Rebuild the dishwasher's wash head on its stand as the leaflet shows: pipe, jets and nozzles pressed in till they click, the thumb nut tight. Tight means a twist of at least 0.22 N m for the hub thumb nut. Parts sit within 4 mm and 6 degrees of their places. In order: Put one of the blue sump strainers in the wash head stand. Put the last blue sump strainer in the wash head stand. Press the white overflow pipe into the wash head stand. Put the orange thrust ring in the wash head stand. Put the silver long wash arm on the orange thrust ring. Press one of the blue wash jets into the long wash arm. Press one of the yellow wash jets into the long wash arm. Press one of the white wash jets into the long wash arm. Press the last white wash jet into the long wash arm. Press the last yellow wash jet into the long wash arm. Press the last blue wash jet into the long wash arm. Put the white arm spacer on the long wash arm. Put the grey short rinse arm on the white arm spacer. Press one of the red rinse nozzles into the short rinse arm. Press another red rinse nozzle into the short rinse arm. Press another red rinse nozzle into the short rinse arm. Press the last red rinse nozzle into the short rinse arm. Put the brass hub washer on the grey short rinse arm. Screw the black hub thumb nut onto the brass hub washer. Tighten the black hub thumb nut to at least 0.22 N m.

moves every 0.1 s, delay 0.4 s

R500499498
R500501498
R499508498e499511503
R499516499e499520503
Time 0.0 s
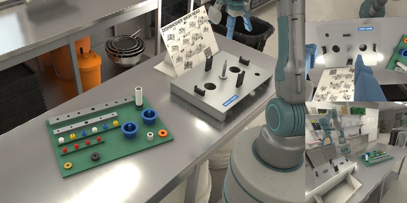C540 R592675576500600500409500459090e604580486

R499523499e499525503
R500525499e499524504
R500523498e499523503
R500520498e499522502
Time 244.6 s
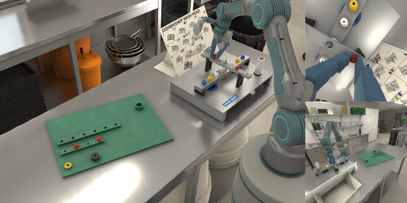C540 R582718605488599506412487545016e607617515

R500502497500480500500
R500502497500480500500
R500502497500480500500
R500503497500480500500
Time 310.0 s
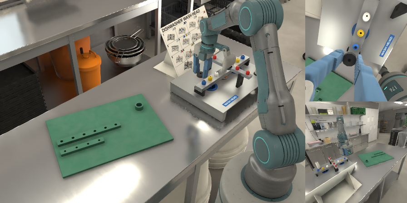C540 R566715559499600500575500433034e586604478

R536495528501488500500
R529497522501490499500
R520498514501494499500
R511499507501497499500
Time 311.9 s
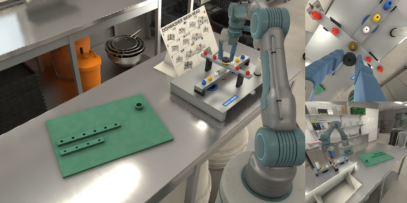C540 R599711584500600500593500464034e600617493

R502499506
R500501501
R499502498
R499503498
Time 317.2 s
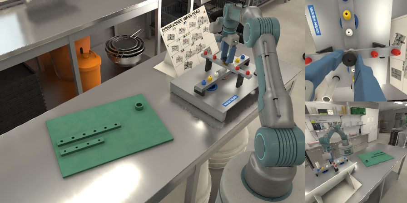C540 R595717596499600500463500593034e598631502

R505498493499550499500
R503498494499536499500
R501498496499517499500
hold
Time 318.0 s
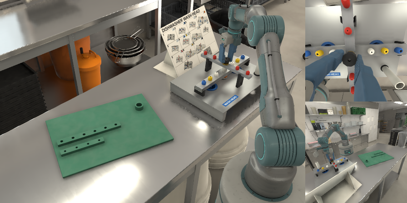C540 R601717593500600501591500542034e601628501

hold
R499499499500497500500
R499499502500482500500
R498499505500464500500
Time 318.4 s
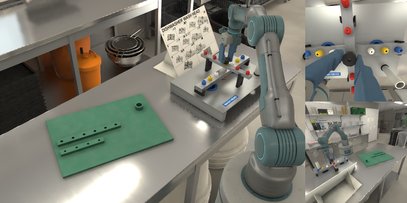C540 R601717593500600500591500542042e601628501

R495499506500451500500
R492498505500444500500
R489498502500441500500
R488498500500441501500
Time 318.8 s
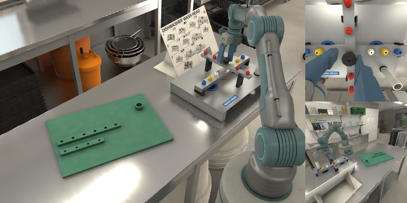C540 R601717594500600500586500551048e601629501

R489498498501441501500
R490499496501441501500
R490498493500441500500
R491498491500441500500
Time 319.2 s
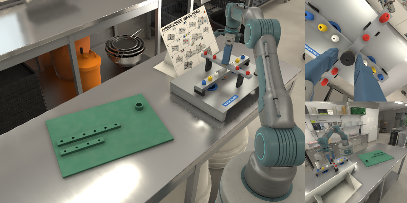C540 R598717597500600500524500597048e599632503

R492498489500441500500
R495499488500441501500
R498498488500441501500
R500498488500441500500
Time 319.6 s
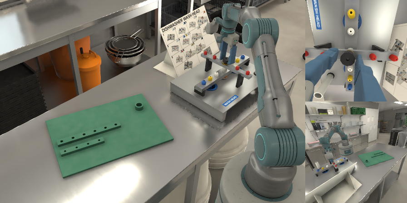C540 R594717596500600500440500580048e597631503

R502498488499441500500
R504499488499441500500
R507499490500441500500
R508498491500441500500
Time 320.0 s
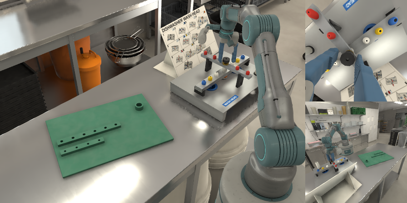C540 R591717592500600501400500505048e596626500

R509498493500441500500
R510499496500441500500
R510498499500441500500
R510498500500441499500
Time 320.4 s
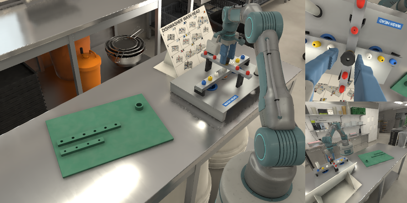C540 R593717588500600500432500426048e597622497

R509498502500441499500
R508498505500442500500
R506499506500447500500
R504500505500456500500
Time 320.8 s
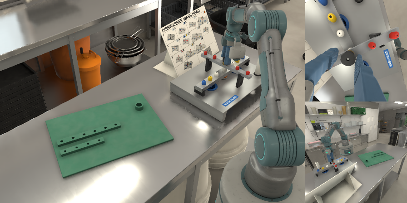C540 R597717586499600500503500400048e599621496

R500499503501474500500
R498498501501491500460
R497498499500499500460
R498498499500501500460
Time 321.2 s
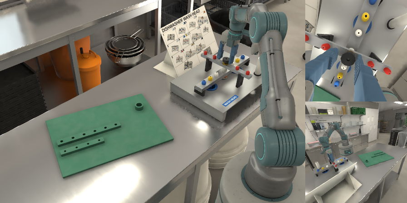C540 R601716588500600500578500437048e601623498

R499499498500501500460
R500499498501500500490
R500499498500500500490
R500499498500503500490
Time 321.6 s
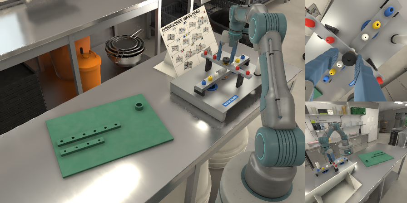C540 R601717590500600500594500466048e601625499

R498499496500518500500
R497499494500536500500
R495499493500549500500
R493499493500556499500
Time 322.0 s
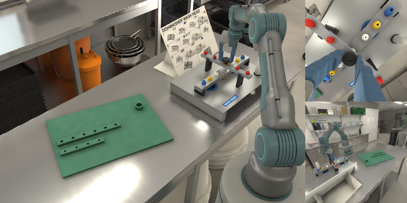C540 R601717590500600500594500465034e601625499

R492499494500559500500
R491499495500559500500
R491499497500559500500
R490499499500559500500
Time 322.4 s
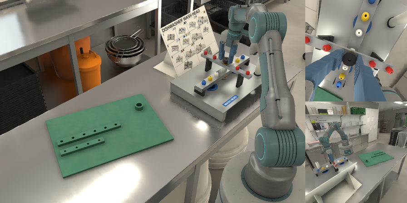C540 R600717588500600500568500427034e600623497

R491499501500559501500
R492499503500559501500
R493499505500559500500
R494499506501559500500
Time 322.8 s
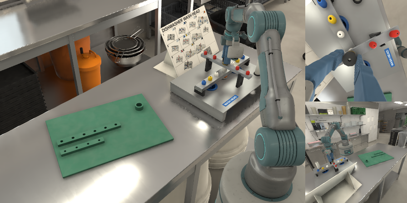C540 R596717587501600500487500401034e598622496

R496499507501559500500
R498499507501559500500
R500499507501559500500
R502499507501559499500
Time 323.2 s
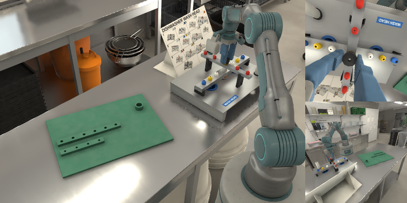C540 R593717589500600499416500446034e597624498

R504499506501559499500
R505499505501559499500
R507499504501559499500
R508499502501559499500
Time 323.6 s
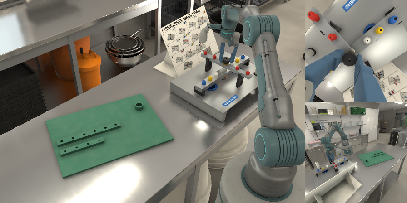C540 R593717593500600499405500531034e597628501

R508499500500559498500
R508499498500559498500
R508499496500559499500
R507499495500558499500
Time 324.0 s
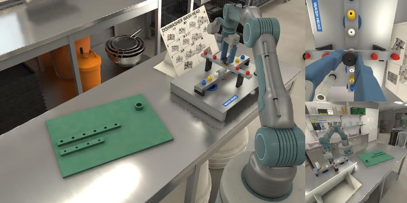C540 R595717596499600500463500593034e598631503

R505499493500553499500
R504499493500545499500
R502499495499527499500
hold
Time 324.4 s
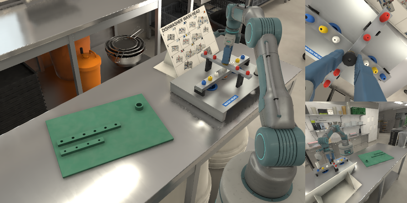C540 R599717595499600500548500588034e600630502

hold
hold
R500499499500500500514
hold
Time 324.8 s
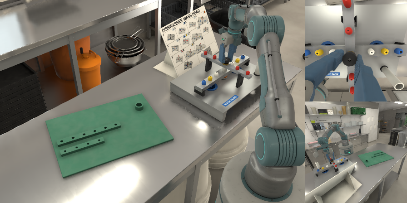C540 R601717593499600500591500542034e601628501

hold
R499498498
R499497499500490500500
R499498503500473500500
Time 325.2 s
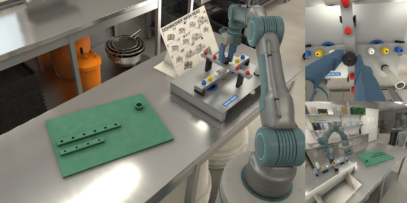C540 R601717593500600500591500542035e601628501

R497499506500457500500
R493499506501447500500
R490499503501442500500
R489498501500441500500
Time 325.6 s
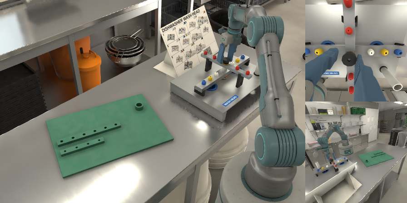C540 R601717594500600500586500551048e601629501

R489498499500441500500
R489499497500441501500
R490498494500441501500
R490498492500441501500
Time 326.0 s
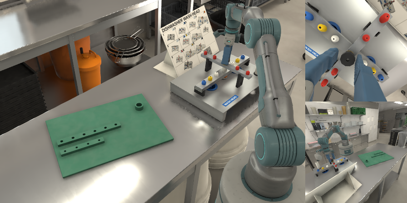C540 R598717597500600500524500597048e600632503

R492498490500441501500
R494498489500441500500
R496499488500441500500
R498498487500441500500
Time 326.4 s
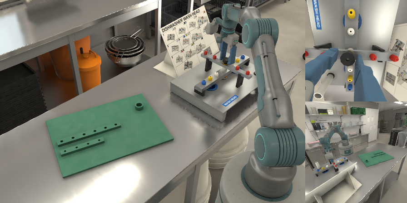C540 R594717596500600500441500580048e597632503

R501499487500441500500
R504498488499441500500
R506499489499441500500
R507498491499441500500
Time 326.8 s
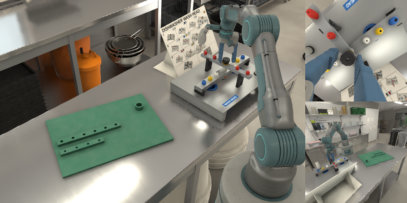C540 R591717592500600500401500516048e596627500

R508498493500441500500
R509499494500441500500
R510499497500441500500
R511498499500441500500
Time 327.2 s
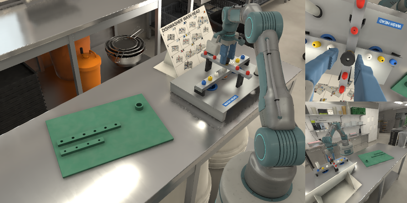C540 R593717588500600500432500426048e597623497

R510498502500441500500
R509498504500441500500
R507499505500444499500
R505499505500450499500
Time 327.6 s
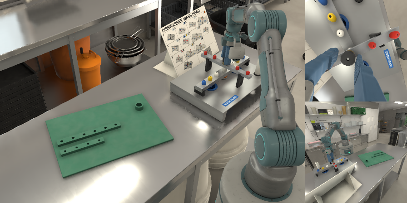C540 R597717586500600501514501401048e599621496

R502498504500465500500
R499498502500484500500
R497499500501496500460
R498499499501500500460
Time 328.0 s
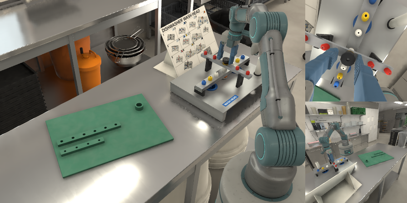C540 R601717588500600500578500437048e601623497

R499498498500500500460
hold
R499499499500500500465
hold
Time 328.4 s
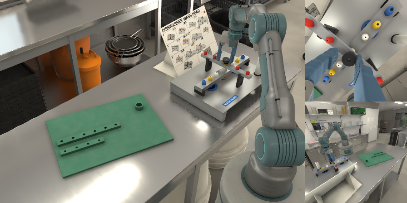C540 R601717590500600500594500465048e601625499

R499499497500510500500
R498499495500528500500
R496499493500544500500
R494499493500553500500
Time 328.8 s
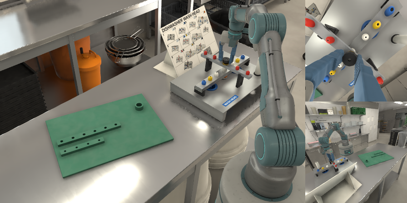C540 R601717590500600500594500465034e601625499

R493499493500557500500
R492499495500559500500
R491499497500559500500
R491499498500559500500
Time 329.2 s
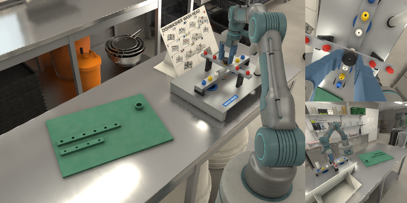C540 R600717589500600500575500434034e600623498

R491499500500559500500
R492499502500559500500
R493499504500559500500
R494499505500559500500
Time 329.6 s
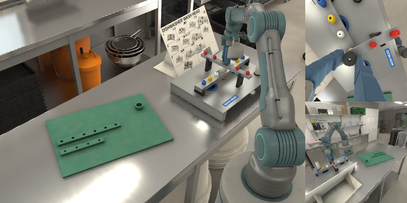C540 R596717587500600500488500401034e599622497

R495499506500559500500
R497499507501559500500
R499499507501559500500
R501499507501559500500
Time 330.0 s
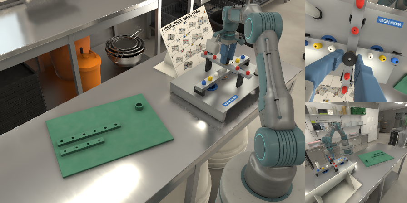C540 R593717589500600500416500446034e597624498

R503499506501559499500
R505499505501559499500
R506499504501559499500
R507499503500559499500
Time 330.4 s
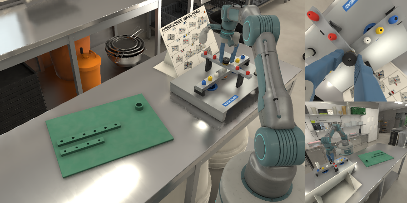C540 R593717593500600499405500531034e597628501

R508499501500559499500
R508499499500559499500
R508499497500559499500
R507499495500559499500
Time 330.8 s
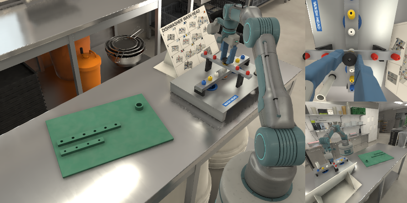C540 R595717596499600500463500593034e598630502

R506499494499556499500
R505499493499550499500
R503499494499536499500
R501499497499517499500
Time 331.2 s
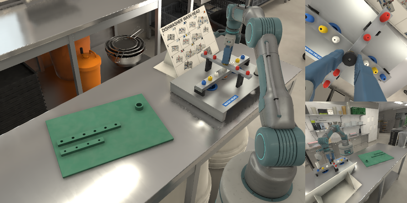C540 R599717595499600501548500588034e600630502

hold
hold
R500499499500500500515
R500499499500500500514
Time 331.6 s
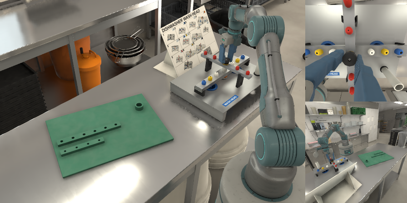C540 R601717593499600500590500543034e601628501

hold
hold
R499498498500497500500
R499497501501482500500
R498497505501464500500
